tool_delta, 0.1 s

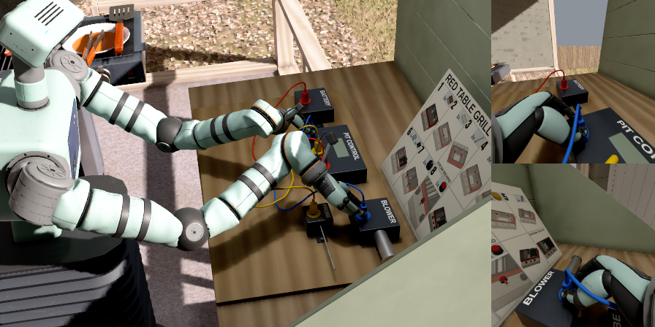R 180 983 1121, 71 70 9, 11 1 -99, 1, tips 15 31 104, 14 52 105, 6 37 53. L 93 979 1436, 70 71 9, 14 -1 -99, 5, tips 17 -27 104, 14 -53 105, 6 -37 53. Base. Camera 1936, -5 60 80, 100 8 0

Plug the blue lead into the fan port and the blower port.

R496499510501499500499t504536477i508462476m500500500 L503500500500500500502t501502500i500499500m500500500 B500500500
